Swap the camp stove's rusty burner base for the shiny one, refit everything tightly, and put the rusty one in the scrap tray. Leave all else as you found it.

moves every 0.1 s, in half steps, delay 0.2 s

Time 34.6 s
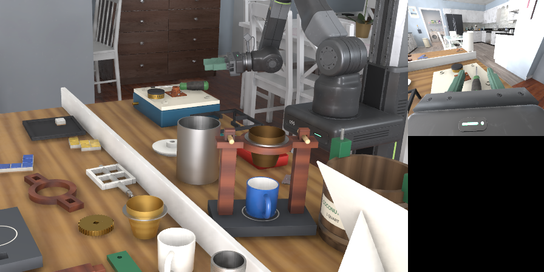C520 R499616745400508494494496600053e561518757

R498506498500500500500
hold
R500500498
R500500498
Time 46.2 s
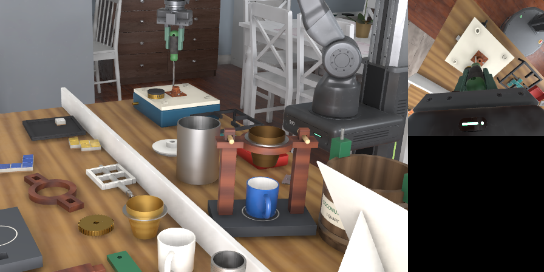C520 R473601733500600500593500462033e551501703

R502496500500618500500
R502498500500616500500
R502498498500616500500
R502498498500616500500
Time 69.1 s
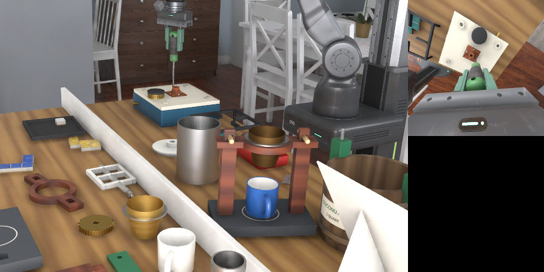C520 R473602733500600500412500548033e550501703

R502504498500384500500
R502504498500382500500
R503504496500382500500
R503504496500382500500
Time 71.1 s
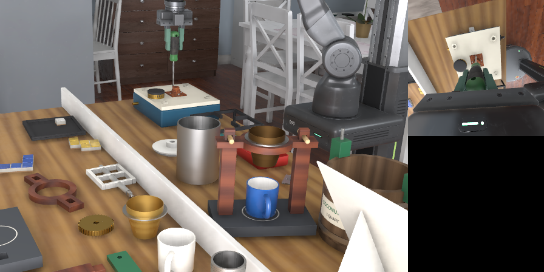C520 R473602733500600500587500550033e550501703

R502496498500430498500
R504490499500480500500
R504488499500542500500
R504492499500592500500
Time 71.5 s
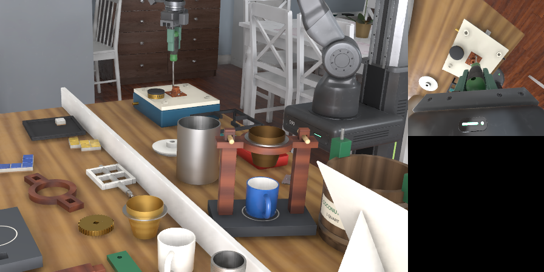C520 R473602733500600500542500591033e550501703

R502496500500612500500
R502498498502616500500
R503498496502616500500
R502498498500616500500
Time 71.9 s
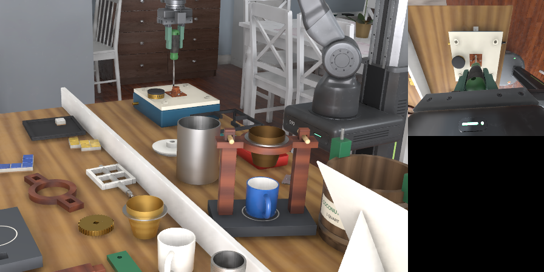C520 R473600733500600499583500556033e551500703

R502498500500616500500
R502498500500616500500
R502498498500616500500
R502498498500616500500
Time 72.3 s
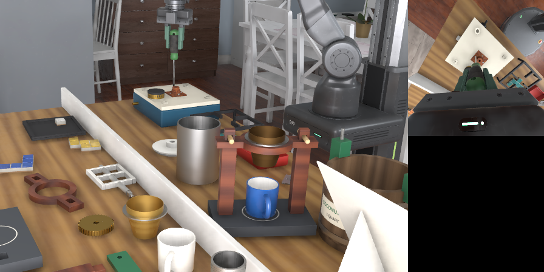C520 R473600733500600500596500472033e551501703

R502498500500618500500
R502498500500618500500
R502498500500616500500
R502498498500616500500
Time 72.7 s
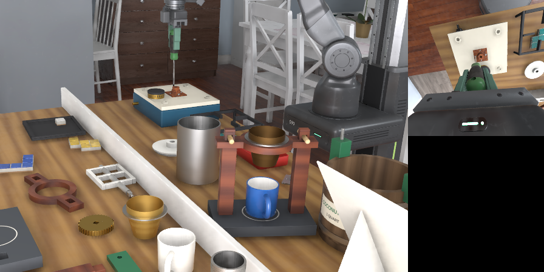C520 R473600733500600500530500405033e551501703

R502498498500616500500
R502498500500616500500
R502496500500616500500
R503496496502616500500
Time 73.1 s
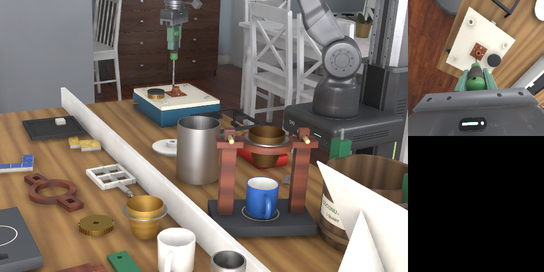C520 R473600733500600500456500410033e551501703

R503498496502616500500
R502498500500618500500
R506498501500618502500
R506500501500608502500
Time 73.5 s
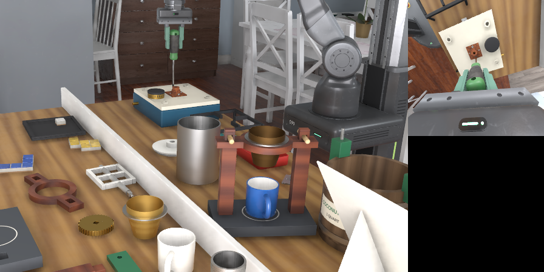C520 R473600733500600500401500486033e551501703

R502506498500568500500
R500512500
R500510500
hold
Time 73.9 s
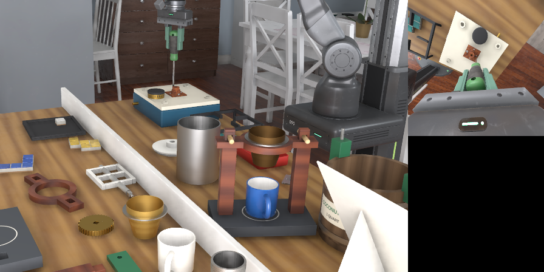C520 R473601733500600500412500548033e551501703

R502504498
hold
R502504498500492500500
R502504498500454500500
R502504498500414500500
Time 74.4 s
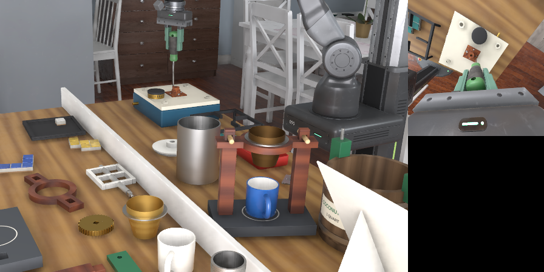C520 R473602733500600500412500547033e550501703

R502504498500392500500
R503504496500388500500
R503504496500388500500
R503504496500388500500
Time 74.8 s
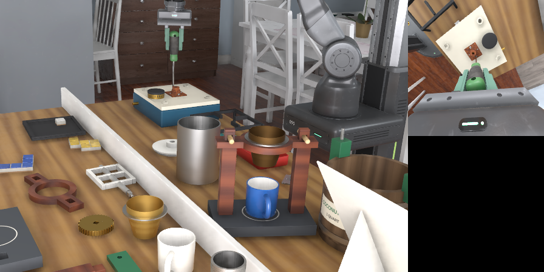C520 R473602733500600500401500487033e550501703

R502504498498388500500
R502504498498388500500
R502504498498386500500
R503504496500386500500
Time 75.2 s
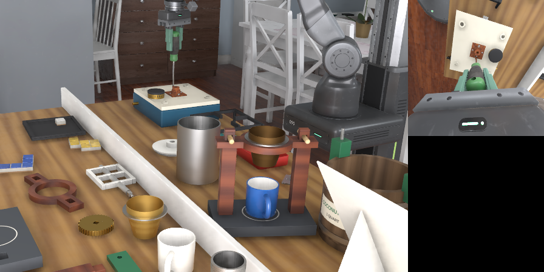C520 R473602733500600500442500418033e550501703

R505504497500388500500
R505504497500388500500
R504506499498388500500
R502506498498388498500
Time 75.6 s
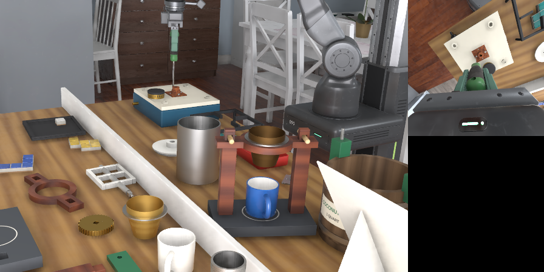C520 R473602733499600500521501402033e550501703

R503506496500388498500
R505506497500388500500
R505506497500388500500
R506506499500388500500
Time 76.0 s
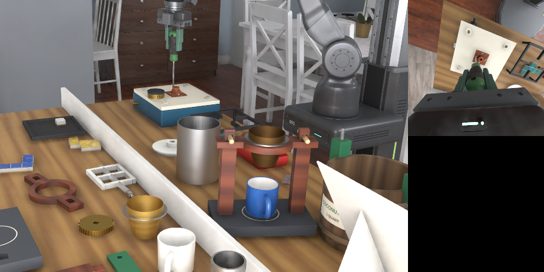C520 R473602733500600500586500449033e550501703

R502506498500386498500
R502506498500386498500
R502506498500388498500
R506504499500390500500
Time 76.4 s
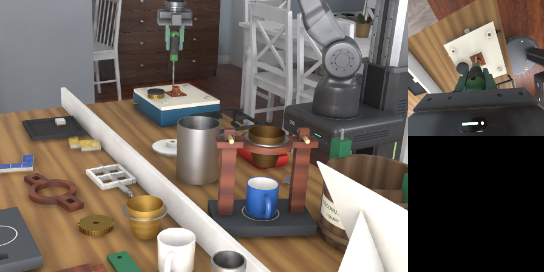C520 R473602733500600500596500529033e550501703

R506496499500398500500
R506486499500422500500
R504480499500498500500
R503480496500576500500
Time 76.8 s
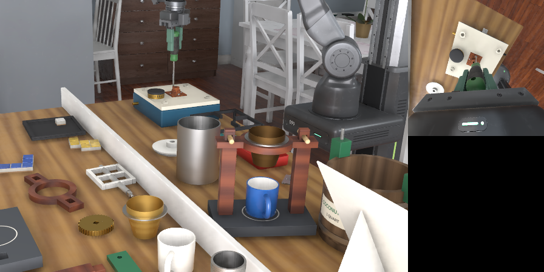C520 R473601733500600500549500587033e551501703

R503482496500610500500
R503484494500616500500
R505486495500618500500
R505486493500618500500
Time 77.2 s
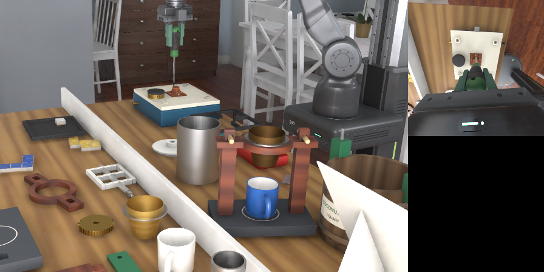C520 R474597732500600500586500550033e552500702

R505486493500618500500
R505488493500618500500
R506490491500618500500
R508490489500618500500
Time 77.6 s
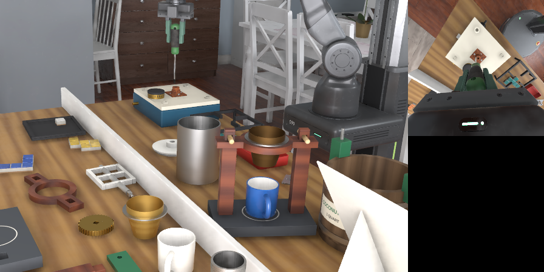C520 R474595731500600500597500476033e554499702

R508492489500618500500
R506492491500618500500
R506494491500618500500
R508494489500618500500
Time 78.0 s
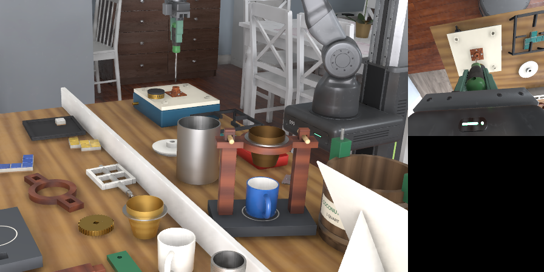C520 R475593729500600500532500405033e555498701

R508494489500618500500
R508496491500618500500
R508500491500618500500
R508500491500618500500
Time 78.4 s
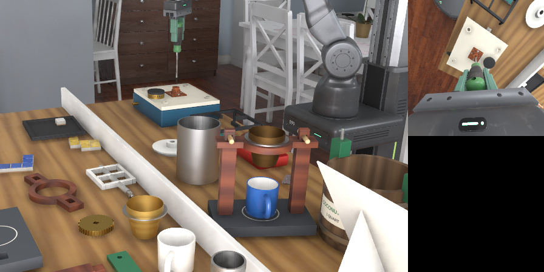C520 R476593727500600500457500410033e556497700

R508500487502618500500
R508502489502618500500
R510504492500618502500
R509506494500618502500
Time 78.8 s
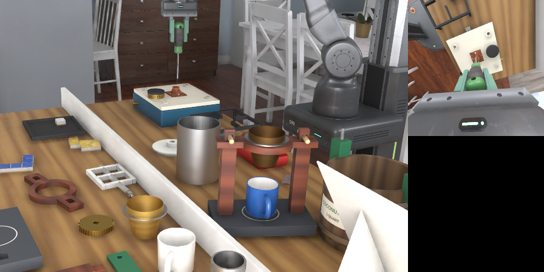C520 R477593725500600500401500487033e557497699

R505506495500618500500
R503506494500618500500
R503510496500618500500
R505510497500610500500
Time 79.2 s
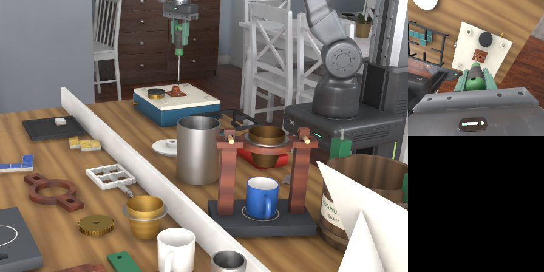C520 R478595724500600500420500560033e558496699

R504506499500570500500
hold
R503498496502504500500
hold
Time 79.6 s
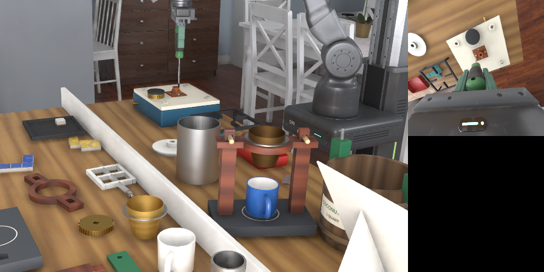C520 R478597724500600499482500598033e558497699

R502498498500500500500
hold
R502506500
R502514498
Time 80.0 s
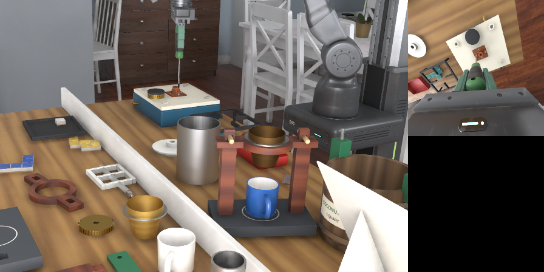C520 R478597723500600500483500598033e557497699

R505518497
R505516497
R502516498
R500518500500492500500
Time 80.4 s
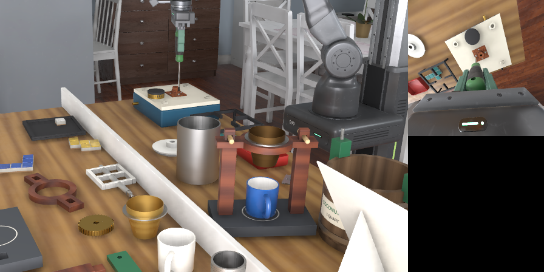C520 R479600723500600500483500598033e556497699

R502510498500452500500
R506506499500408502500
R504504499500386500500
R504504499500380500500
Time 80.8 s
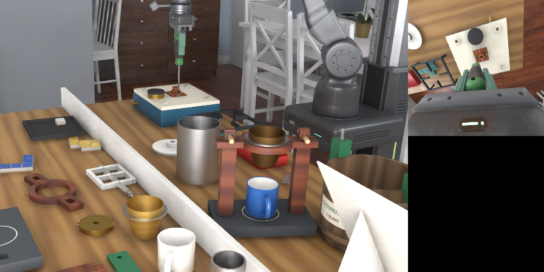C520 R478603723500600500459500591033e555498699

R500504498500380498500
R504504499500380500500
R504504499500380500500
R504504499500382500500
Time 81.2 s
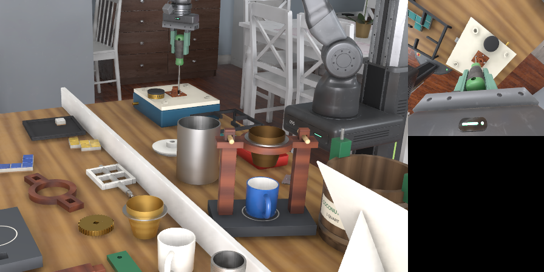C520 R478603723500600500404500527033e555498699

R500504498500382498500
R500504498500380498500
R502504502498380500500
R502504500498380500500
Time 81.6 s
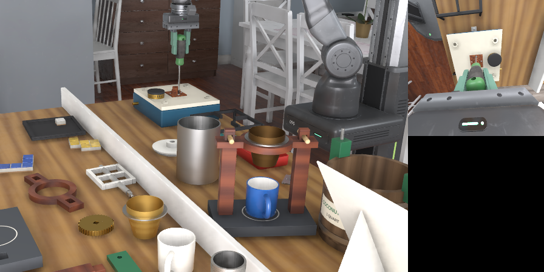C520 R479603723500600500418500442033e555498699

R502504498500380500500
R503504496502380500500
R502504498500382500500
R502504498500382500500
